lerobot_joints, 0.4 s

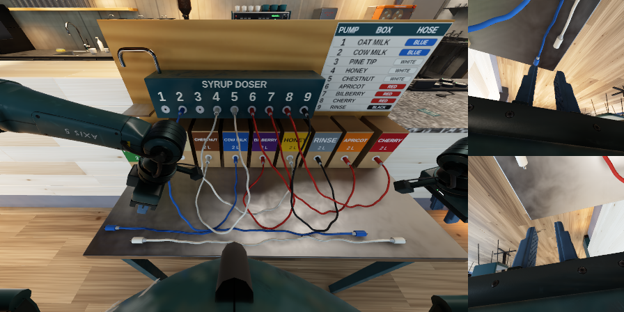R joints 108 95 -112 121 -120 102 -64, 316 -529 935, -2 -51 -86, 100 -3 -1, 26. L joints 114 36 -116 128 -81 99 0, 328 221 959, -3 49 -87, -100 -8 -1, 26. Torso joints 366. Base. Head 0 41. Camera 113 0 1302, 75 0 -66, 0 -100 0
{"right_j1.pos": 107.8, "right_j2.pos": 95.1, "right_j3.pos": -112.1, "right_j4.pos": 121.1, "right_j5.pos": -120.4, "right_j6.pos": 101.7, "right_j7.pos": -64.3, "right_grip.pos": 24, "left_j1.pos": 114.5, "left_j2.pos": 36.3, "left_j3.pos": -116.2, "left_j4.pos": 127.8, "left_j5.pos": -81.3, "left_j6.pos": 99.3, "left_j7.pos": 0.3, "left_grip.pos": 23, "t1.pos": 366.3, "forward.pos": 0.0, "left.pos": 0.0, "turn_left.pos": 0.0, "pan.pos": 0.1, "tilt.pos": 41.3}

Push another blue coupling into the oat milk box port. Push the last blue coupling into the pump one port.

{"right_j1.pos": 107.8, "right_j2.pos": 95.0, "right_j3.pos": -112.1, "right_j4.pos": 121.0, "right_j5.pos": -120.4, "right_j6.pos": 101.7, "right_j7.pos": -64.3, "right_grip.pos": 24, "left_j1.pos": 114.4, "left_j2.pos": 36.2, "left_j3.pos": -116.2, "left_j4.pos": 127.7, "left_j5.pos": -81.3, "left_j6.pos": 99.3, "left_j7.pos": 0.2, "left_grip.pos": 23, "t1.pos": 366.3, "forward.pos": 0.5, "left.pos": 63.3, "turn_left.pos": 0.0, "pan.pos": 0.1, "tilt.pos": 41.3}
